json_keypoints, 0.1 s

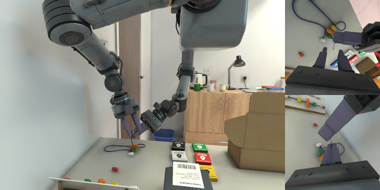R 267 -9 72, 66 62 -41, 71 -36 61, 3. L 260 32 104, -34 -3 -94, -78 -55 30, 35. Base. Camera 104 740 380, 17 -97 -18, -99 -17 0
{"right": {"points": [187.7, -83.5, 121.5, 259.0, -4.5, 64.8, 275.6, -12.8, 78.9]}, "left": {"points": [300.9, 36.1, 216.8, 238.7, 17.3, 112.2, 281.4, 47.1, 95.8]}, "base": [0.0, 0.0, 0.000]}

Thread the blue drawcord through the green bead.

{"right": {"points": [188.3, -83.5, 121.5, 260.8, -5.0, 65.9, 275.1, -11.9, 78.7]}, "left": {"points": [300.9, 56.4, 219.8, 241.6, 37.3, 113.6, 283.1, 69.5, 98.7]}}
